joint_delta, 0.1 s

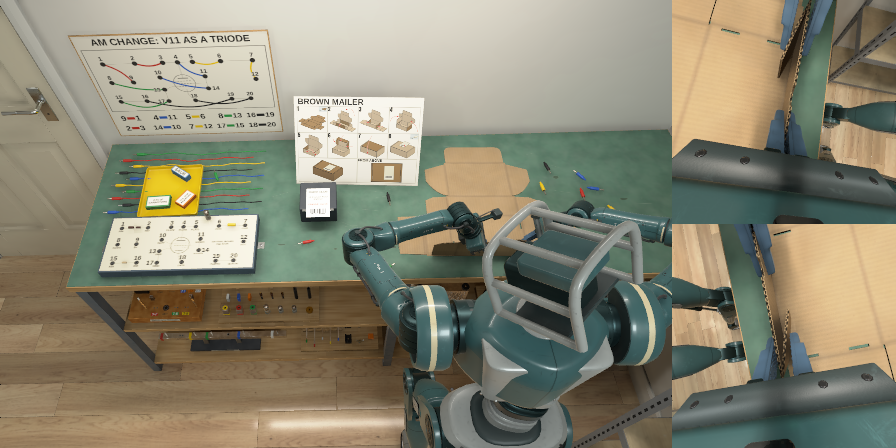R joints 94 57 -115 111 -75 44 -46, 422 -161 51, 5 50 -87, 100 -4 3, 18. L joints 70 26 -86 100 -99 57 -22, 422 -49 51, 0 -54 -84, -100 4 -3, 3. Torso joints 383. Base. Camera -374 396 1360, 57 1 -82, -2 -100 -2

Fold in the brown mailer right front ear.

R499499501499508506500482 L500499500498502500499497 B500500500
